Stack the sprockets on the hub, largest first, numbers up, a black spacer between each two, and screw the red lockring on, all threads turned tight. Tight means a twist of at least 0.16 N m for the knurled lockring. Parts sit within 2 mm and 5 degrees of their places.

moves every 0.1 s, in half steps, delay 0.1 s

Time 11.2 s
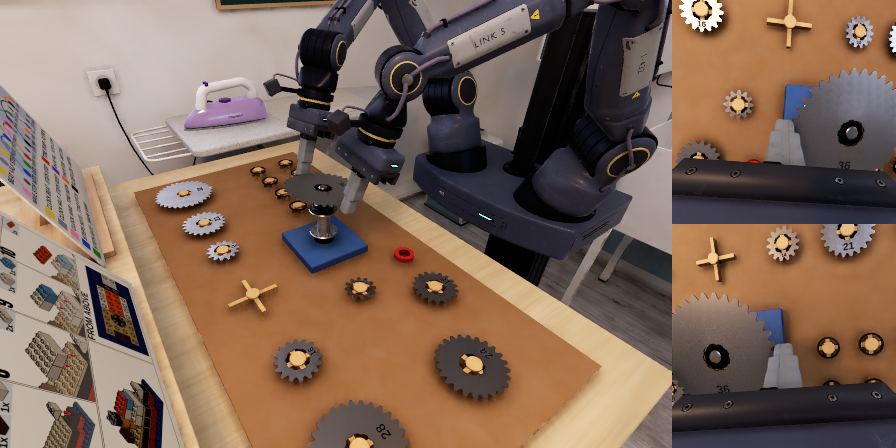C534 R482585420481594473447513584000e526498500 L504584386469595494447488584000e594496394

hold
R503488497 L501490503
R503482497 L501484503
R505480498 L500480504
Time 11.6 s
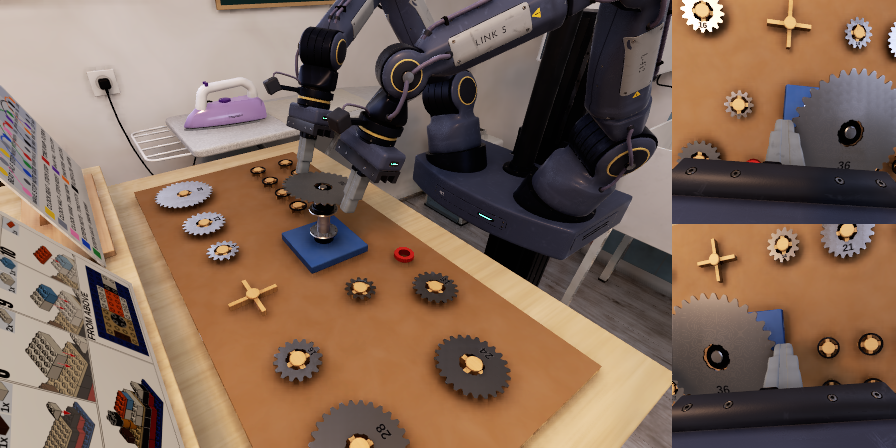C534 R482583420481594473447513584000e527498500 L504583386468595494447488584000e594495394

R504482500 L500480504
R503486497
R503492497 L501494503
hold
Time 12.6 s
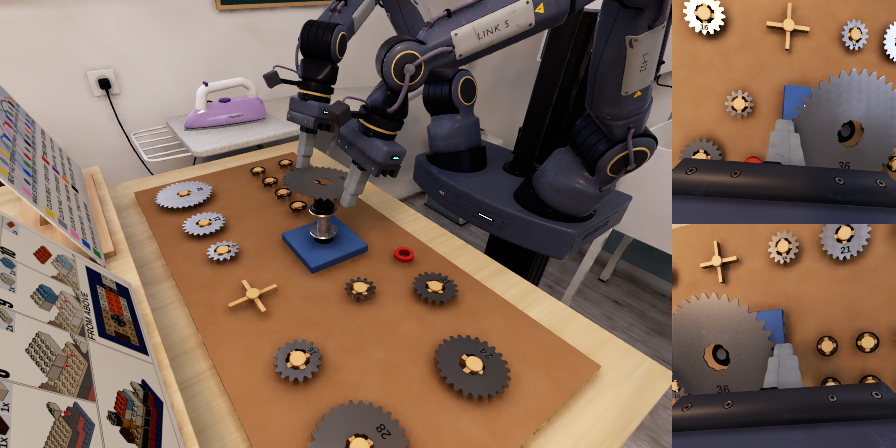C534 R483581420481595474447513584000e527497501 L504581386469595495447487584000e595495394

R505504498503500499500 L502508505504502500500
R505504498 L501506503
R503504497 L501504503
L500504504
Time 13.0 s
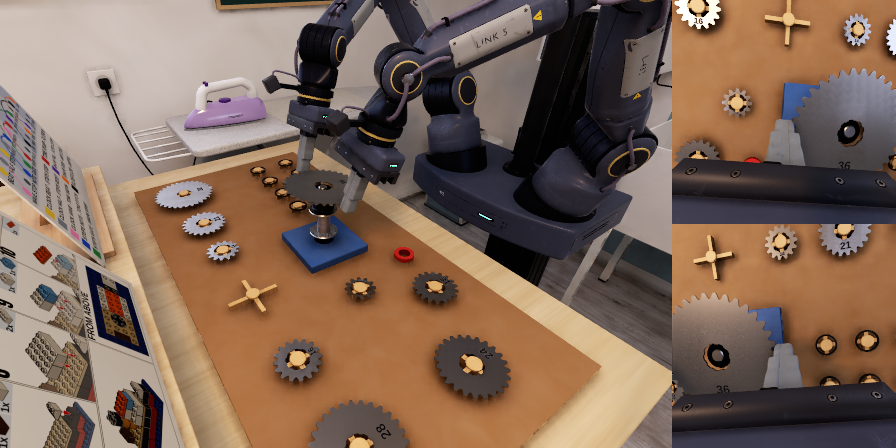C534 R483583420482595476448511584000e527498499 L504584386469595497448486584000e594496392

R501500498 L499502504
R501500498
R501500496 L499498502502500501500
R501500496501500496500 L499500502503500497500
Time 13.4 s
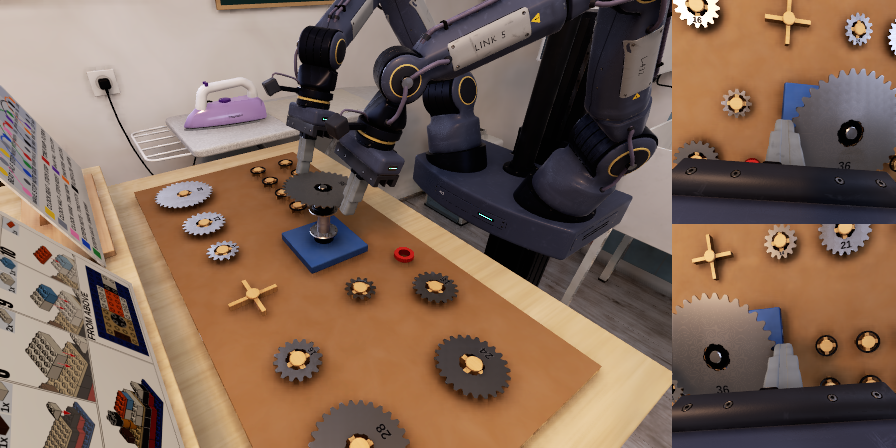C534 R482584420482595476448511584000e526498499 L504585386469595497448486584000e594496392

R503500497503500493500 L499502502504500495500
R503502497503500493500 L499504504505500493500
R503504497503500493500 L500504504505500493500
R505508498505500493500 L500506504505500493500
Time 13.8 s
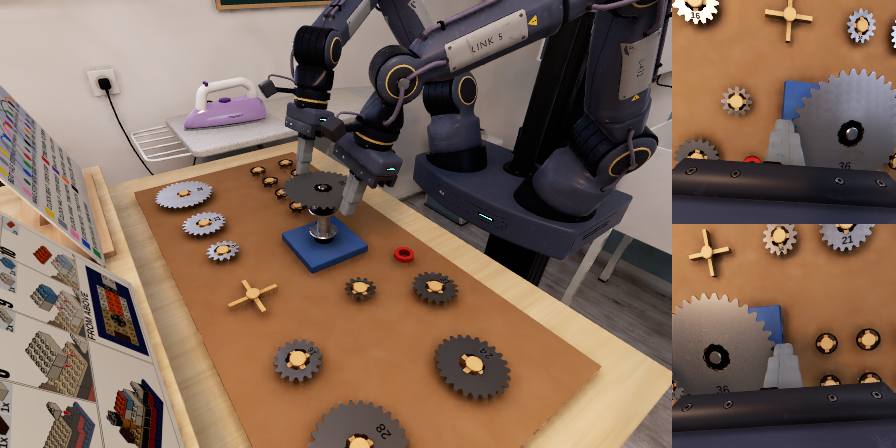C534 R482584420485596478448511585000e525499498 L504585386473596499447486584000e592498392

R505510498505500493500 L503510503505500493500
R505512498502500494500 L500512504504500495500
R503510497 L501512503
R503508497 L502508501
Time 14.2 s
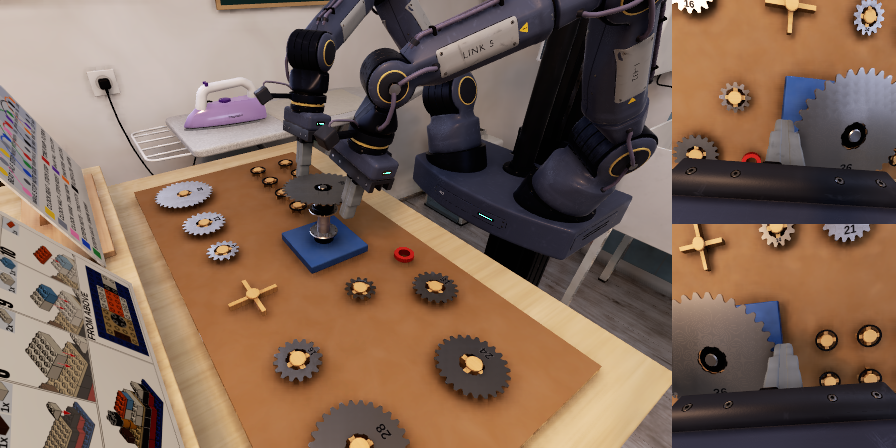C534 R482586420490598482449511585000e523501496 L504587386478598503446486583000e589500391

R505510498 L504508500
R505512498 L503512499
R503514497 L503516499
R503512497 L503514499
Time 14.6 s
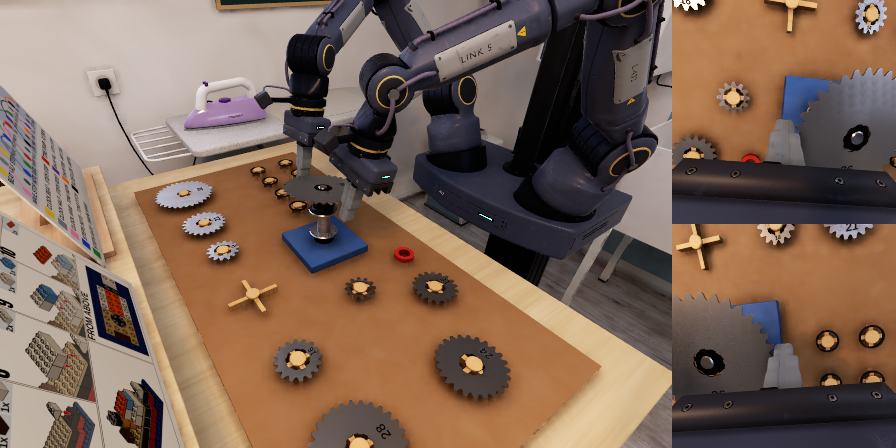C534 R483588420490598481449511585000e522501496 L504589386478597503446485583000e589500390

R503512499 L504514500
R503512499 L504516500
R503512499 L503516499
R502498501 L502500501500500500500
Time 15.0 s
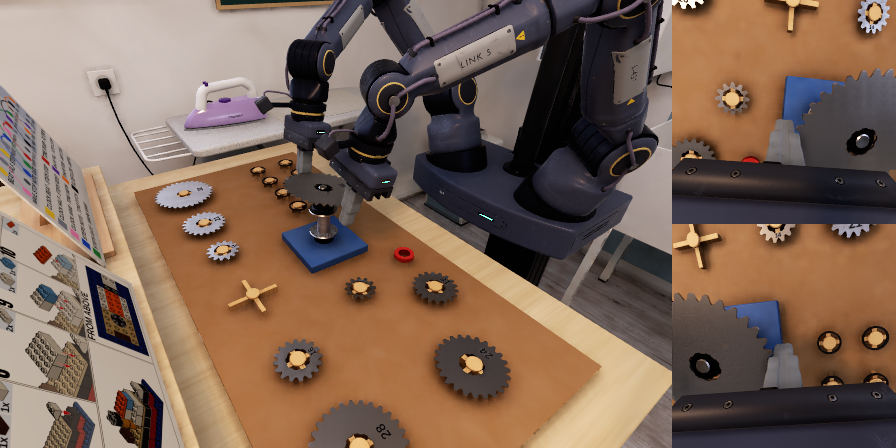C534 R483590420490598481449511585000e522502495 L504590386477597503446485583000e588500390

L503498499501500498500
hold
hold
hold
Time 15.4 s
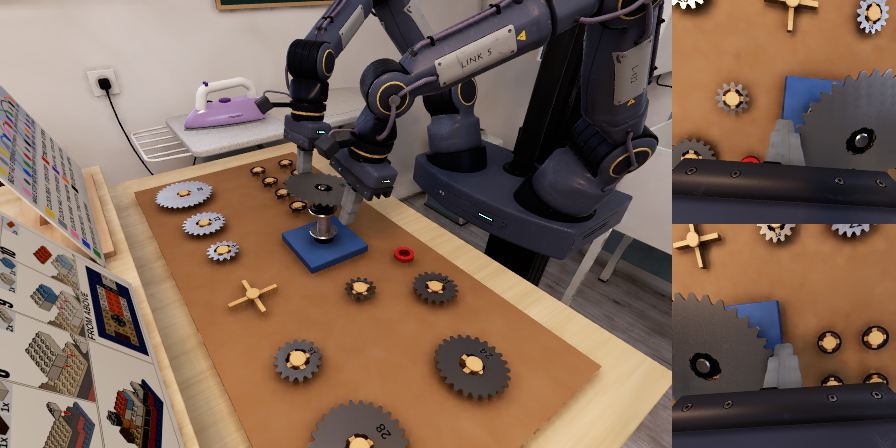C534 R483590420490598481449511585000e522502495 L504590386477597503446485583000e589500390

hold
R503492499 L502492501
R503482499 L504482501
R502472501 L504474501
R504470501 L504470501
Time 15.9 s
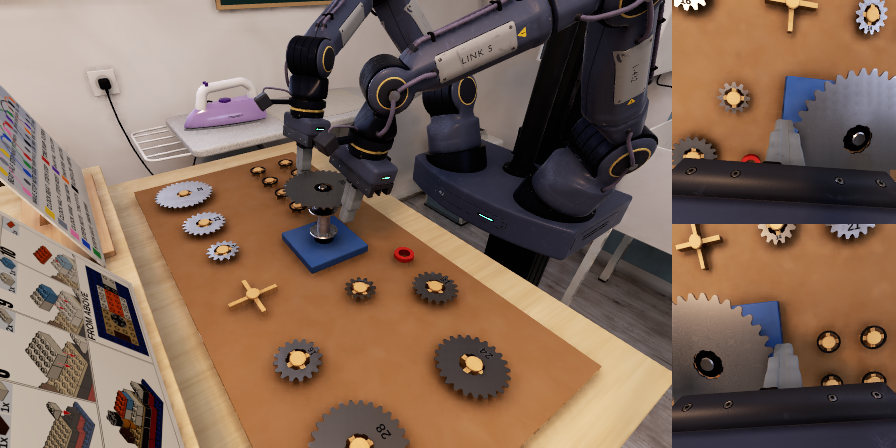C534 R482588420490598481449511585000e522501495 L504588386478597503446485583000e589500390

R504472500 L502472501
R503476499 L500476500
R503484499 L501486503
L501494503
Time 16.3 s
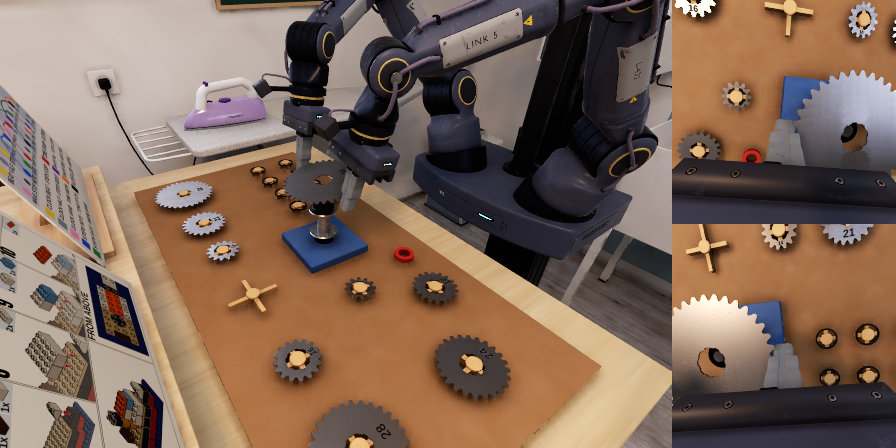C534 R483582420490598481449511585000e524500496 L504583386477597503446485583000e591499391

hold
L502498501
hold
R503498497 L500498504
R507498494 L499498508
R507498492 L496498509
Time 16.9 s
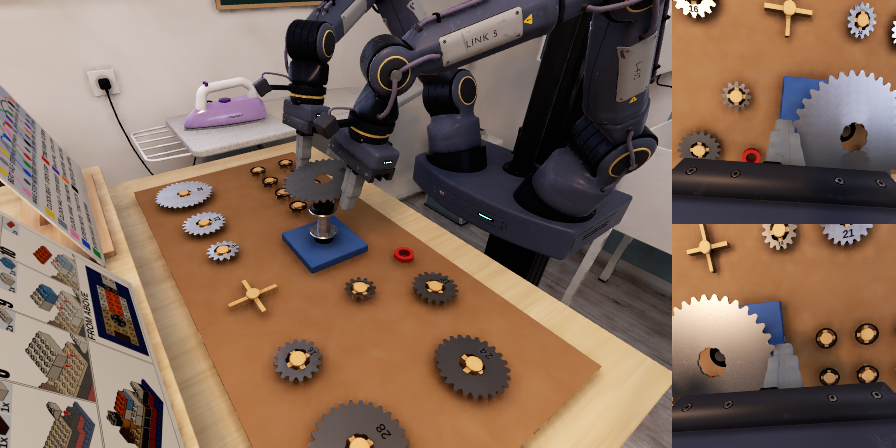C534 R483582420490598482449511585000e524500496 L504582386478597503446485583000e591499391

R508498490 L496498511500500500500
R508500490497496503500 L499500513499498504500
R510500491493492506500 L505500515497494507500
R511500494489488511500 L512500520493490512500
